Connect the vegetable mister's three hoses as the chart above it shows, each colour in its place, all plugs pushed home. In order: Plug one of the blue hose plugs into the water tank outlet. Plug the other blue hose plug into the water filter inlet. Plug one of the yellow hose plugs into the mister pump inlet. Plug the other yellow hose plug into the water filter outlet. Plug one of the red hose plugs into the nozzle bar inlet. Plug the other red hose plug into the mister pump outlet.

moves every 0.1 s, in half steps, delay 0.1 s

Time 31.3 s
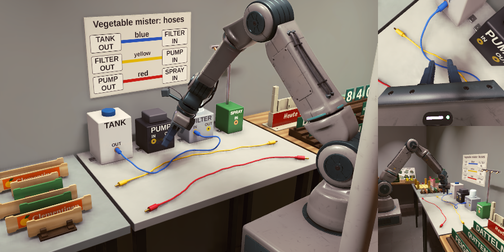C522 R481639556450587501502500600026e551530503

R445506442500460500500
R445506444500462500500
R446508446500462500500
R446510446500460500500
R449512446500460500500
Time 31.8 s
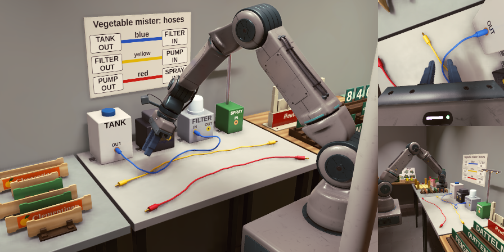C522 R467641541453587484467499594026e544534502

R452516449500462500500
R453518453499462498500
R459522461500462500500
R466526469500466500500e464540507
R476526481500474500500e471534506
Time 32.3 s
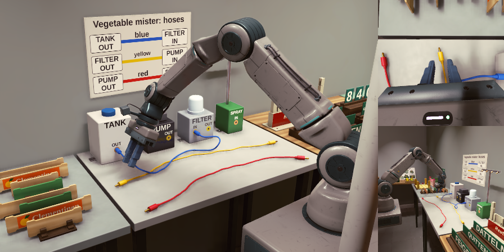C522 R455646529462587469436500577026e535542504

R484522490500482500500e480528507
R495516497e490516506
R499506498498496501500
hold
hold
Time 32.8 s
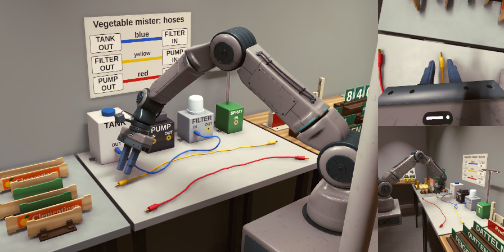C522 R452650527466587464428500569026e531548506

R500502500
R499520498500502500500
R496538495
R496544495
R499538498
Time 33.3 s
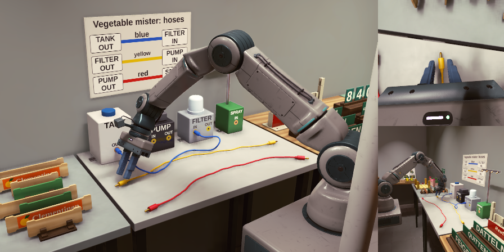C522 R452655526465587464428500570026e530550507

R501526502
R501518502
R500508500
hold
R500502500500500500475
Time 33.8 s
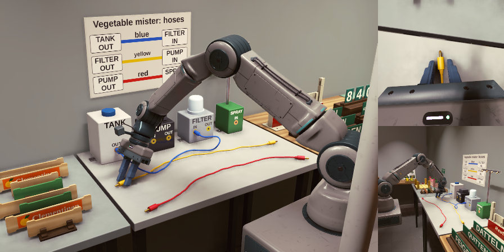C522 R452660527465587464428500570026e528554508

hold
hold
hold
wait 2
R498482501500510500500
R498458504500520500500
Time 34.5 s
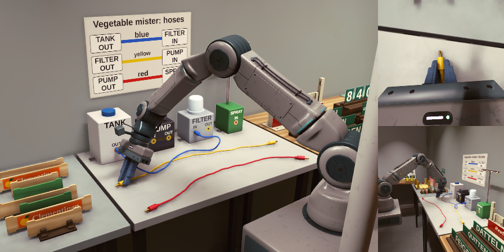C522 R452659527465587465430500571014e529553508

R501430504501530502500
R504418507503536500500e526438457
R506418510500538500500e528440453
R507424515499540498500
R511432519500540500500
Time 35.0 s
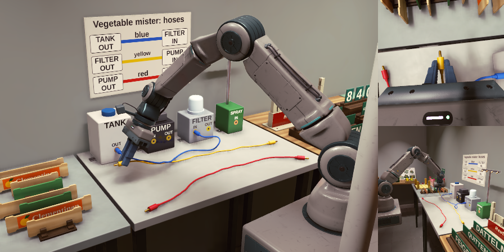C522 R452640529455587478456500590014e536538498

R515438521500540500500
R519446523500540500500
R523452527500540500500
R526460531500540500500
R530466532500540500500
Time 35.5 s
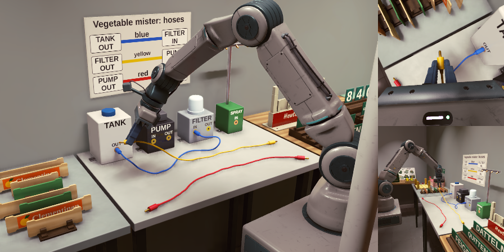C522 R458626536450587495491500600014e544529490

R533474535500540500500
R535480538500540500500
R539488543502540499500
R542494546502540499500
R543500548500540500500
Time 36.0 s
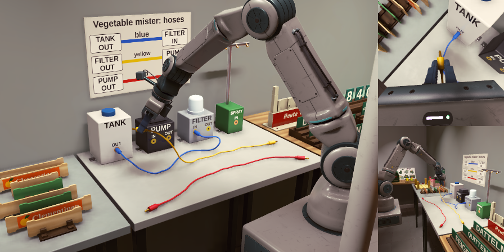C522 R467622546452587514527500596014e548524485

R543506548500540500500e493502485
R541516549500540500500e483508486
R536524548500540500500e477514491
R531534552500540500500e467520499
R527546553502540499500e459530504
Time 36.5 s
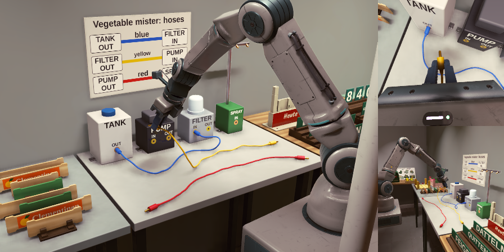C522 R477626559460587530559500580014e543527482

R517560554502540499500e447542511
R510574555500540500500e438556516
R503580550500534500500e437562519
R498576541500526500500e444562521
R493558529501518502500
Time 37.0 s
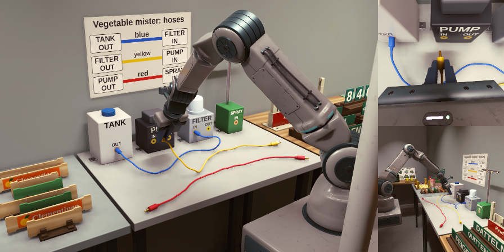C522 R479645572472587541582500558014e528541486

R494538518501510502500
R496518508500504500500
hold
R500500500
hold
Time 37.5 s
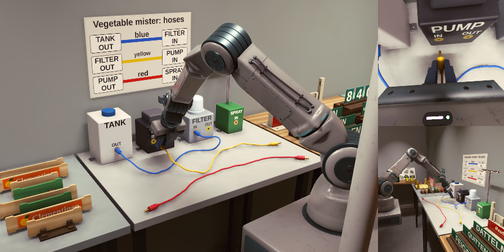C522 R478650575473587542584500554014e525545488

hold
hold
hold
R494500508
R487500519499500498500
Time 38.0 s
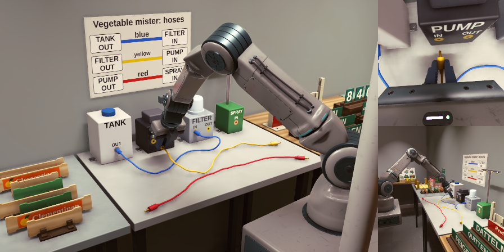C522 R478650575473587542584500554014e525545488

R487500522
R488500520
R492500515
R493500514
R493498511
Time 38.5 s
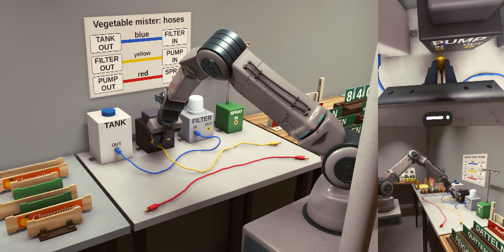C522 R475650580474587542584500554014e522549490

R493498511
R490498513
R490498516501500502500
R487498519
R487496519505500503500
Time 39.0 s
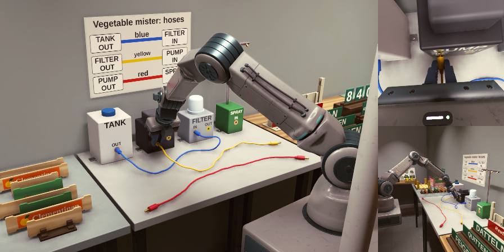C522 R473650582474588541584500554013e521552492

R485496523
R482496525
R484494527507498505500
R482494528
hold
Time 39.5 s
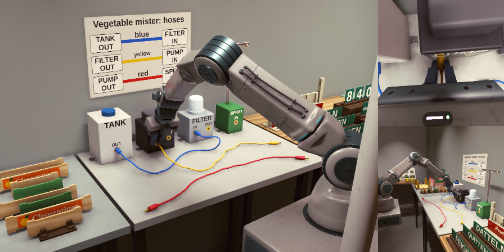C522 R472650583475588541584499554014e521554493

R482494525
R490496513507500505500
R497496505504500505500
R500498497503500503500
R505498493501500502500
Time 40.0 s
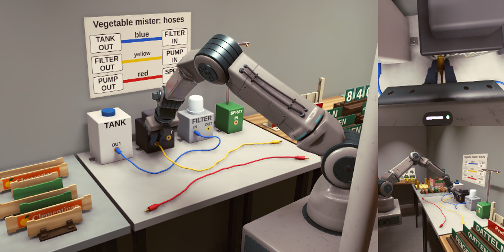C522 R472650584474587541584500554013e521552493

R505498493
hold
hold
hold
R502498499500500500500
